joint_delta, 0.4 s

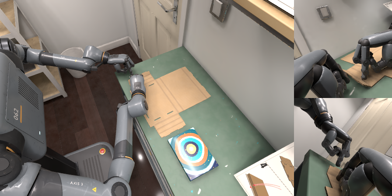R joints 43 31 -75 95 32 -1 18, 512 169 12, 20 60 -77, 24 74 63, 0, tips 24 44 81, 24 49 124, 6 44 75, -13 40 67. L joints -18 53 -17 125 22 -17 38, 506 230 28, 40 -40 -83, -86 15 -49, 0, tips 23 -44 81, 24 -48 124, 6 -44 75, -13 -40 67. Torso joints 653. Base. Camera 401 -412 756, 14 53 -84, 93 -36 -6

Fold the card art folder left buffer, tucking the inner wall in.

R514555483532514517511500t500501501i499495498m500500500r500500500 L492489504500509519506500t500500500i500501500m500500500r500500501 B500500500
